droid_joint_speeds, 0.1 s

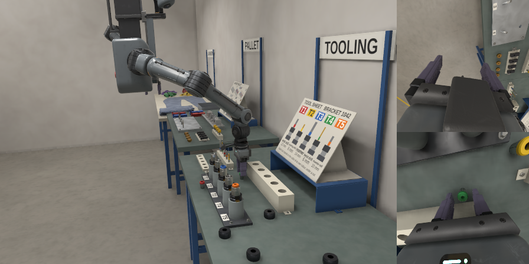R joints 69 48 -108 74 -54 -5 117, 481 -380 860, 0 0 -100, 0 100 0, 45. L joints 45 142 -75 131 -56 16 154, 100 581 1164, 0 0 -100, 91 -41 0, 94. Torso joints 568. Base. Camera 59 -1796 1446, 15 96 -25, 98 -16 -5

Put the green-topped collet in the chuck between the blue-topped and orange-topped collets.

[0.00, 0.00, 0.00, 0.00, 0.00, 0.00, 0.00, 0.95, 0.00, 0.00, 0.00, 0.00, 0.00, 0.00, 0.00, 0.00, 0.000, 0.000, 0.000, 0.00]
